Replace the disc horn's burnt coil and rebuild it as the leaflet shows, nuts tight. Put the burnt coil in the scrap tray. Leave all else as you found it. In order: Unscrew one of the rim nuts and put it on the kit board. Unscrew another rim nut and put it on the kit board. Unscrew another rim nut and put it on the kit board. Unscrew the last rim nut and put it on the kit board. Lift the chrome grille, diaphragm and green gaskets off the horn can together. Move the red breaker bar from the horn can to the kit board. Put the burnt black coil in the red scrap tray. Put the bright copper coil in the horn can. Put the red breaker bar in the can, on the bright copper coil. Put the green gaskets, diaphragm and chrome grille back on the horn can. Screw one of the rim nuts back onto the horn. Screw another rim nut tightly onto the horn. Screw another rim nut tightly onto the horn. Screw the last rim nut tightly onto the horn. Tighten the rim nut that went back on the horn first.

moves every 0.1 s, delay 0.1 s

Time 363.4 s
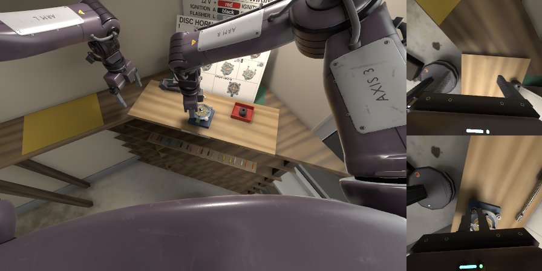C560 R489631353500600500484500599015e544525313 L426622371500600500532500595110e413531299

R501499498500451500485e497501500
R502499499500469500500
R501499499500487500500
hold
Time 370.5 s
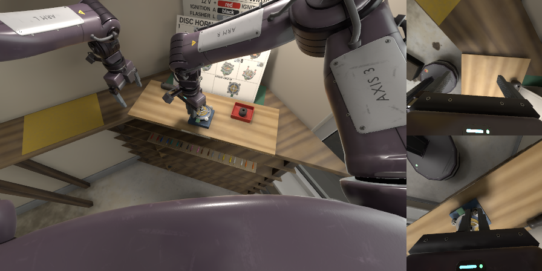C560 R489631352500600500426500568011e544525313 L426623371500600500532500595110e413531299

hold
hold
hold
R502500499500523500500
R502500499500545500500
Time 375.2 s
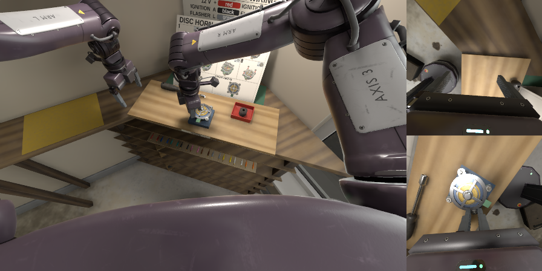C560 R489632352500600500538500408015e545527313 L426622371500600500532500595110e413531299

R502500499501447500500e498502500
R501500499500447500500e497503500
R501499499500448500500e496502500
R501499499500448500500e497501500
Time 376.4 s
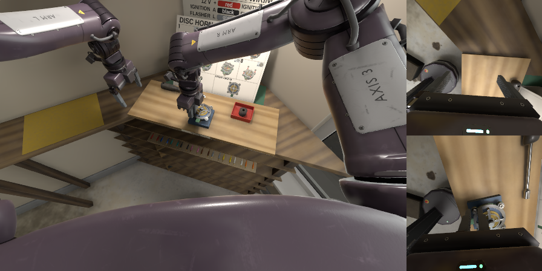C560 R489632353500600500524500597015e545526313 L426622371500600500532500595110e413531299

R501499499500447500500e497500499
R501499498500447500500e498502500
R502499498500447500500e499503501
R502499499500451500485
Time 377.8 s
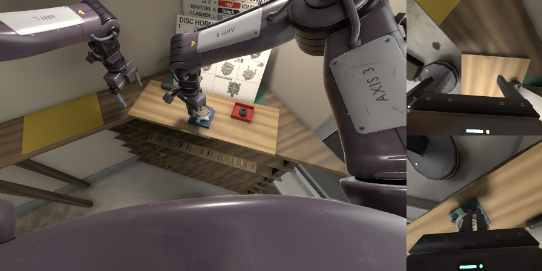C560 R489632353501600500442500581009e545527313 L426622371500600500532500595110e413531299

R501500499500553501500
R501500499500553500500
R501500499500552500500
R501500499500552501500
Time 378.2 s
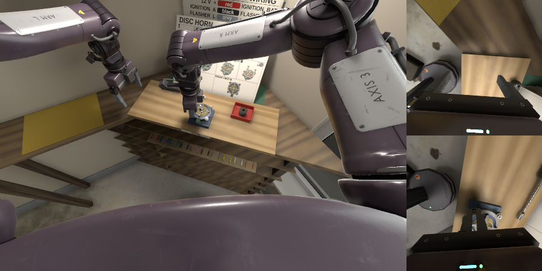C560 R489632352500600500508500600009e547532315 L426622371500600500532500595110e413531299

R501500499500553501500
R502500499500553500500
R502500499500553500500e499507501
R502500499500553500500e498502500
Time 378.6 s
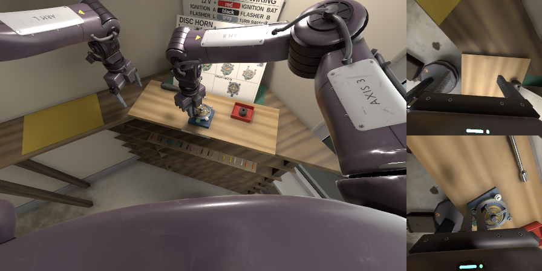C560 R489632352500600500583500555009e550538317 L426622371500600500532500595110e413531299

R502500499500552500500e496501500
R502500499500552500500e496501500
R502500499500553500500e496499499
R502500499500553500500e497503500
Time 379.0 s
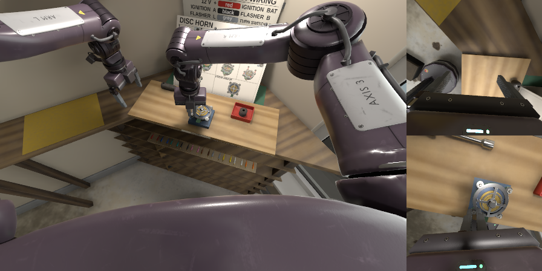C560 R489632353500600500598500479009e550538317 L426623371500600500532500595110e413531299

R502500499500553500500e497502500
R502500499500553500500e497501500
R502500499500552500500e497502500
R502500499500552500500e497502500
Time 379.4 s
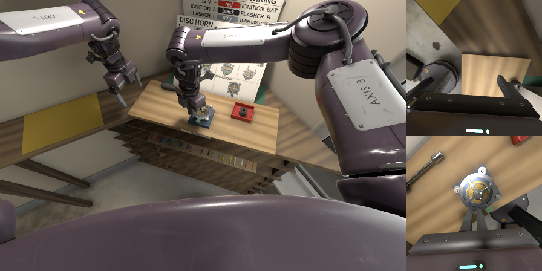C560 R489632353500600500561500420009e550538317 L426622371500600500532500595110e413531299

R502500498500553500500e498502500
R502500498500553500500e496502500
R502500498499553500500e496503500
R502500498499553500500e496502500
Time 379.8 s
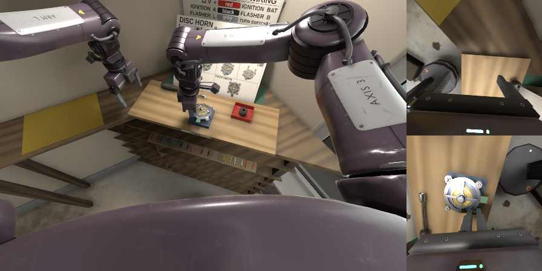C560 R489632353500600500475500403009e550538316 L426622371500600500532500595110e413531299

R502500498500553500500e496501500
R502500498500552500500e497502500
R502500498500549500510
R502499498499532500506
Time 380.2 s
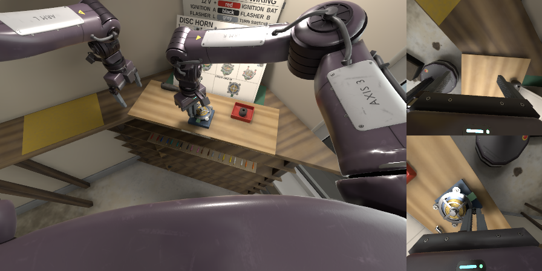C560 R489632353500600500419500442009e550538317 L426623371500600500532500595110e413531299

R502499498499512500500
R502500498500503500500
hold
R501499498
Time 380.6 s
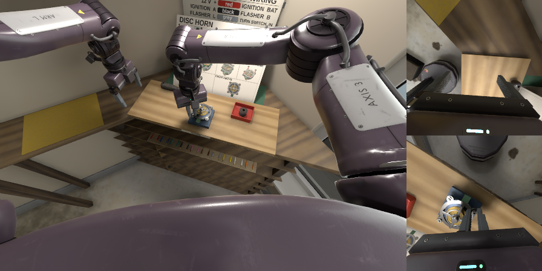C560 R489632352500600500405500469015e551540317 L426622370500600500532500595110e413530299

hold
hold
hold
R501499499500477500500e492488498
R501499499500455500500
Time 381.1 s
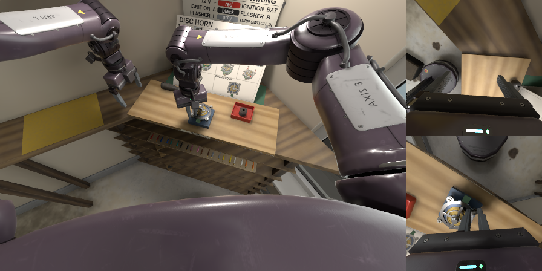C560 R489632352500600500407500464015e550538316 L426622371500600500532500595110e413530299

R501498499500448500500
R501499498500447500500
R501499500501447501500
R501500499500447500500e491487495
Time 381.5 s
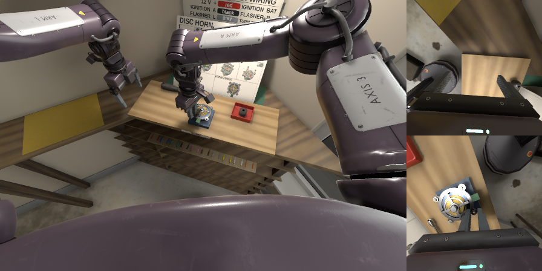C560 R489632352500600500460500408015e548533316 L426623371500600500532500595110e413531299

R502499498500448500500
R501499498500448500500
R501499499501447500500
R501499499500447500500e495497498
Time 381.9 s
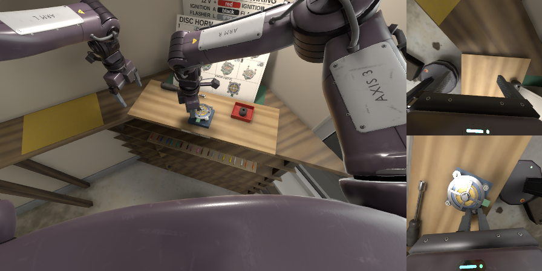C560 R489632352500600500538500407015e544526313 L426622371500600500532500595110e413530299

R502499499500448500500e499503501
R502500499500448500500e499504501
R501500499500447501500e497501500
R501499499500447501500e497501500
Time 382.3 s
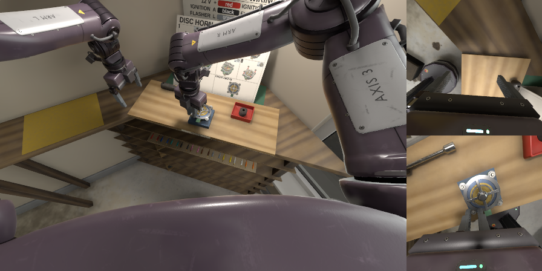C560 R489632352500600500593500463015e544526313 L426622371500600500532500595110e413531299

R501499498501447500500e498503501
R502499500501448500500e499504501
R502500500500448500500e498504501
R501500499500447500500e497502500
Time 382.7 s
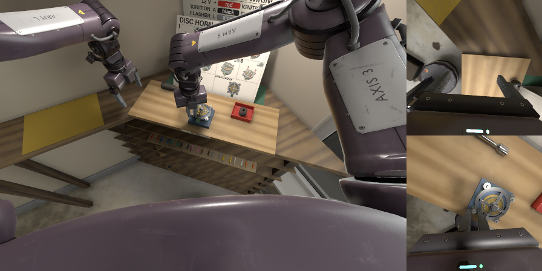C560 R489632352500600500595500532015e545526313 L426622371500600500532500595110e413531299

R500499499500447500500e497500499
R501498499500447500500e498502500
R502499500500448500500e499504501
R502500499500448500500e498502500
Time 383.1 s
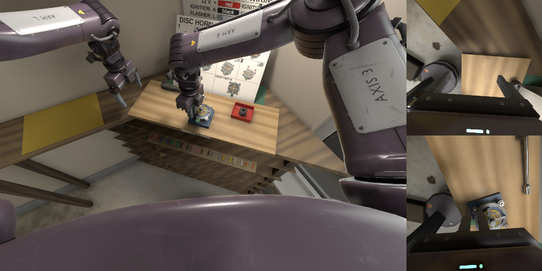C560 R489632353500600500534500594015e545526313 L426622371500600500532500595110e413531299

R501500499500447500500e497502500
R501499498500447500500e497502500
R501499498500447500500e498502500
R501499499500451500485
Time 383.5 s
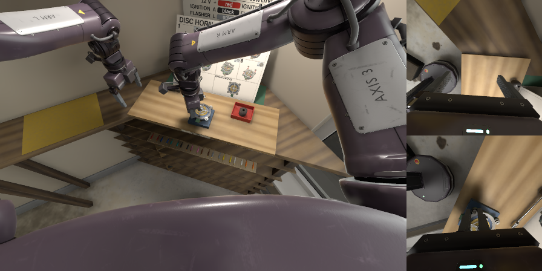C560 R489632352500600500456500590015e544526313 L426622371500600500532500595110e413531299

R501499499500468500500
R501499499500487501500
hold
R502500499500500500500
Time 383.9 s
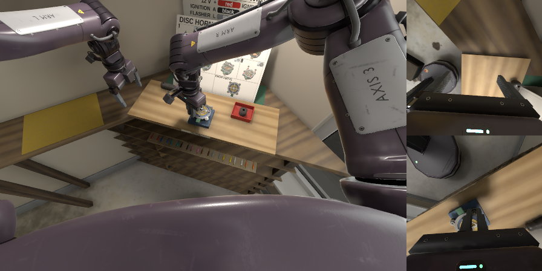C560 R489631353500600500425500566009e544524312 L426622371500600500532500595110e413530299

hold
hold
hold
hold
R502500499500522500500
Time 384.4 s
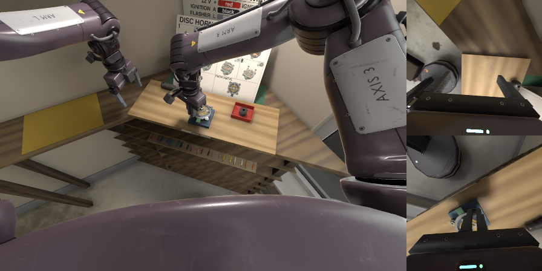C560 R489631353500600500425500566009e544524312 L426622371500600500532500595110e413531299

R502500499500543500500
R502500499500551500500
R502500499500551500500
R502500499500551500500
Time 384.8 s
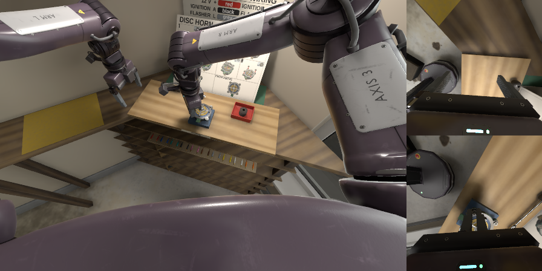C560 R489631353500600500485500599009e547530314 L426622371500600500532500595110e413531299

R501500498500551500500
R501500498500551500500
R501500499500551501500
R502500499500551501500
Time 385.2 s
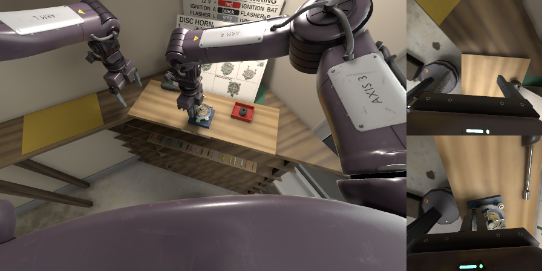C560 R489631352500600500559500581009e549536316 L426622371500600500532500595110e413530299

R502500499500551500500e500508501
R502500498500551500500
R502500498500551500500e496502500
R502500498500551500500e494499500
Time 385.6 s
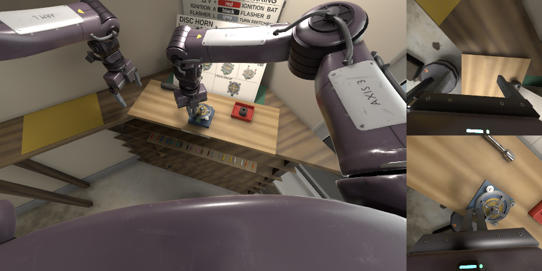C560 R489631352500600500599500516009e551538316 L426622371500600500532500595110e413530298

R502500498500550500500e495501500
R502500498499550500500e495502500
R502500498499551500500e495503500
R502500498500551500500e496501500
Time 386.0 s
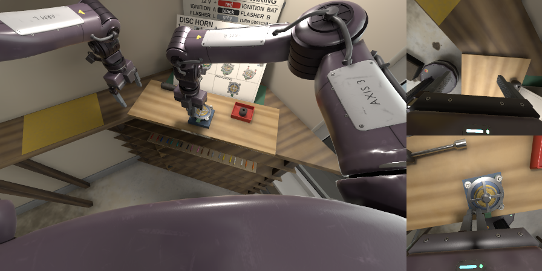C560 R489632352500600500582500443009e550538317 L426622371500600500532500595110e413531299

R502500498500550500500e495502500
R502500498500546500500e495502500
R502500498500541500500e495501500
R502500498500535500500e495501500
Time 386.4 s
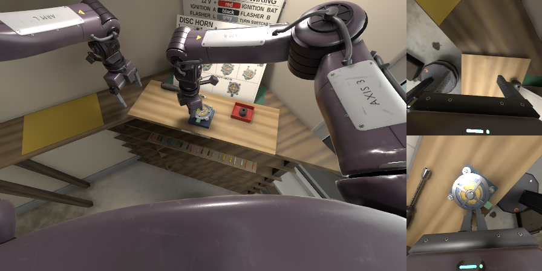C560 R489632352500600501526501403009e550538317 L426623371500600500532500595110e413531299

R502500498499531500500
R502500498499529500500e496504500
R501500498500527500500e495498499
R501500498500516500500
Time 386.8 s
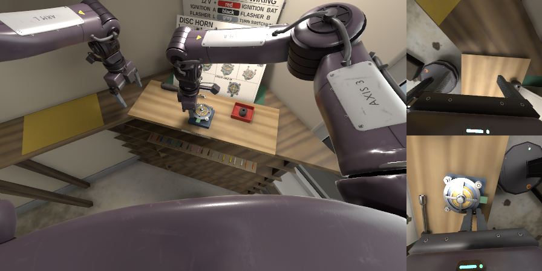C560 R489632353500600500482500402009e550538316 L426622370500600500532500595110e413531299

R501500498500506500500
hold
hold
R501500498500517500500
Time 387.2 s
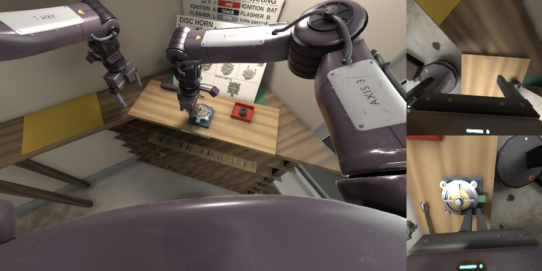C560 R489632353500600500477500403009e550538316 L426622371500600500532500595110e413530299

R501500498500532500500e496502500
R501500498499524500500
hold
R502500497500502500500
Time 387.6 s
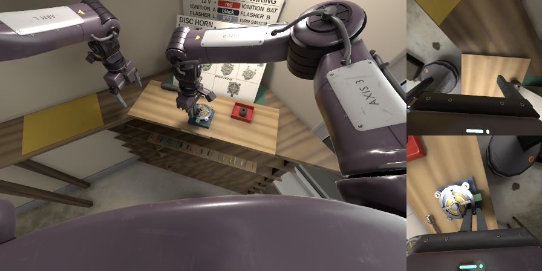C560 R489632353500600500449500414009e550538316 L426622371500600500532500595110e413531299

hold
hold
R501500498500517500500e497503500
R501500498500532500500e496502500
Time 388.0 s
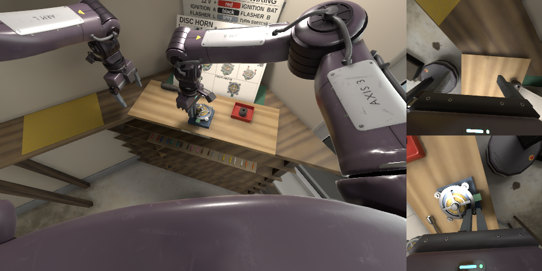C560 R489632353500600500440500420010e550538316 L426622370500600500532500595110e413530298

R501500498500524500500
hold
hold
hold
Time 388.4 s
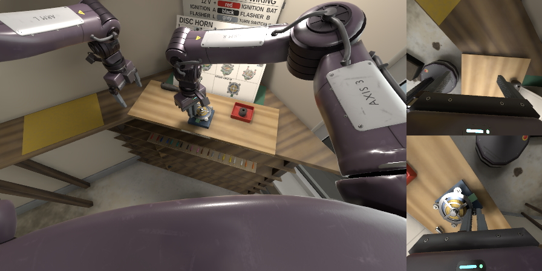C560 R489632353500600500424500435010e550538317 L426623371500600500532500595110e413531299

R501500498500500500510
R501500498500500500506
hold
hold
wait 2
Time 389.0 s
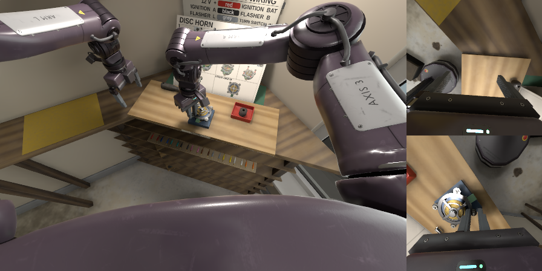C560 R489632352500600500424500435016e550539317 L426623371500600500532500595110e413531299

hold
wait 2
R501492499500497500500e497495499
R501486499500490500500e497490498
R502486499500473501500e497485497
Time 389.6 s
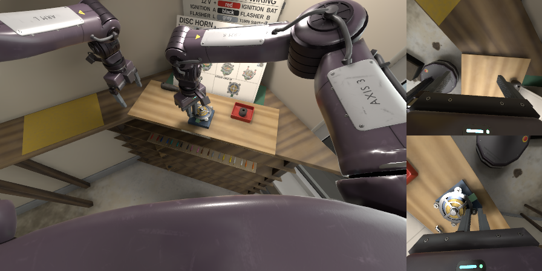C560 R489629352500600500429500429016e550536316 L426623371500600500532500595110e413531299

R503489498500456500500
R504490498500449500500
R505492497500448500500
R506493498500447500500e497484495
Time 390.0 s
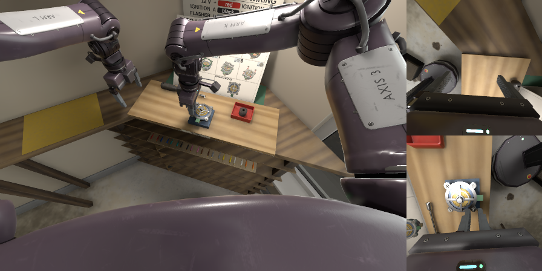C560 R490625352500600500493500400016e550528314 L426622371500600500532500595110e413531299

R507494497500447500500e497480493
R508495496500447500500
R509496496500447500500
R510497496500447501500e503492497
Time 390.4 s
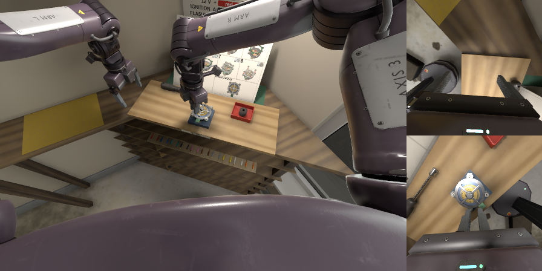C560 R493623351500600500568500427016e549520311 L426622371500600500532500595110e413531299

R511498496500448501500e507497499
R512499496501448500500e507499500
R511499496501447500500e507499500
R511499496500447500500e508501501
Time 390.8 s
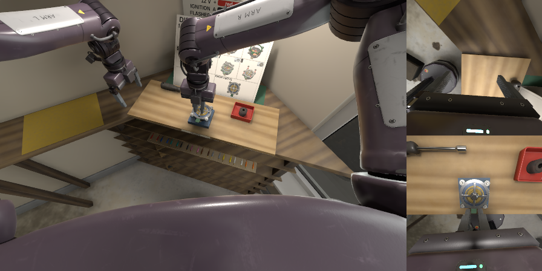C560 R497623350500600500600500498016e554518311 L426622371500600500532500595110e413531299

R511500495500447500500e509502501
R512500495500447500500e509502501
R511500496500447500500e508501500
R510500496500449500500e506502501
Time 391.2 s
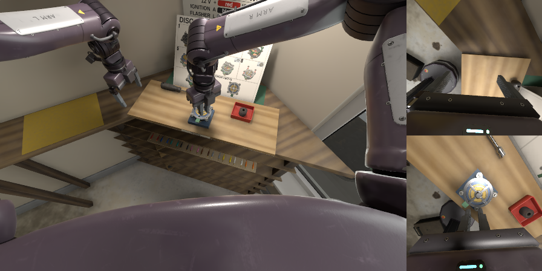C560 R502623348500600500571500570016e558517311 L426622371500600500532500595110e413531299

R509502496500454500500e504502501
R506505498500472500500
R502508498
R500506498
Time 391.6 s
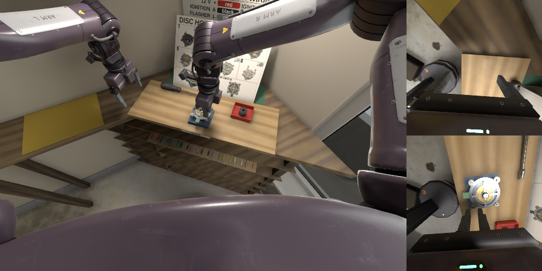C560 R504625348500600500534500594016e560518311 L426622371500600500532500595110e412531299

R501502499
hold
hold
hold
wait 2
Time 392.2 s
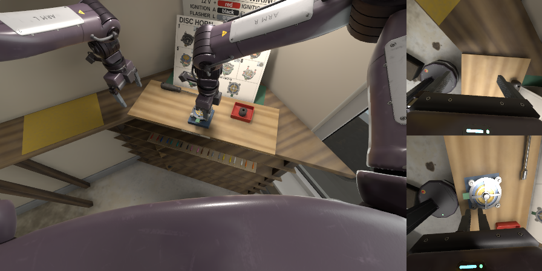C560 R504626348500600500535500594016e560518311 L426622371500600500532500595110e413531299

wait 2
R500503499
R499507499e498511505
R499509499e500515506
R500510499e500514505
R501509499
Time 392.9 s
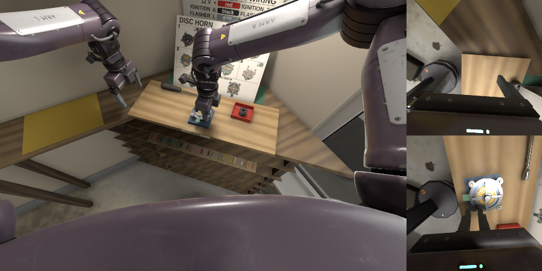C560 R503629348500600500535500594016e560523313 L426623371500600500532500595110e413531299

R501506499
hold
hold
R501500499500500500484
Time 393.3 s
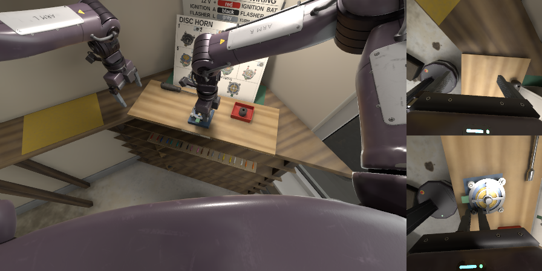C560 R503632348500600500535500594016e560524313 L426622371500600500532500595110e413530299

R501500499
hold
hold
hold
hold
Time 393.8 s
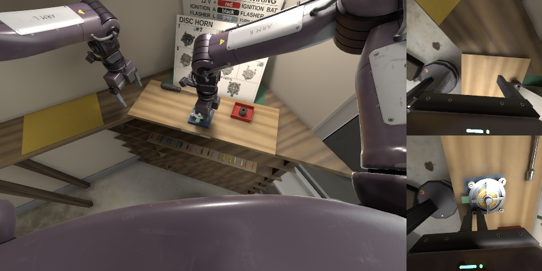C560 R503632348500600500535500594009e560524313 L426622371500600500532500595110e413531299

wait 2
R501499499500520501500
R501499499500541501500
R501499499500548500500
R501499499500549500500
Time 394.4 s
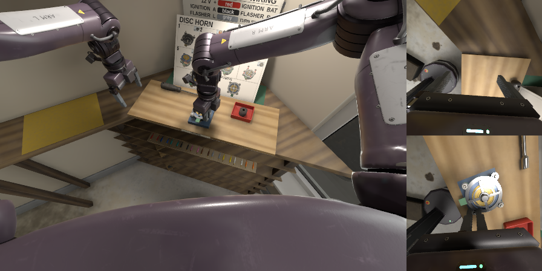C560 R504632348500600500561500579009e562527314 L426622371500600500532500595110e413531299

R501499498500549500500
R501499498500548500500
R500499498500548500500e502510502
R501499499500548500500
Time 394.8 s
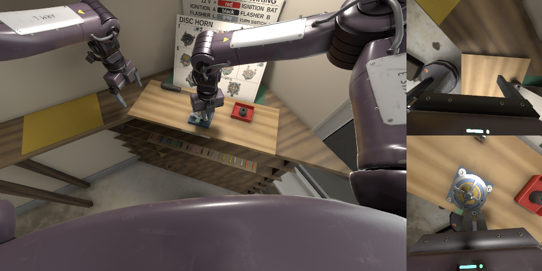C560 R503632347500600500600500508009e565534315 L426622370500600500532500595110e412530298

R501499499500542500500
R501499499500535500500
R501499499500531501500e498503501
R501499499500528501500e497497500
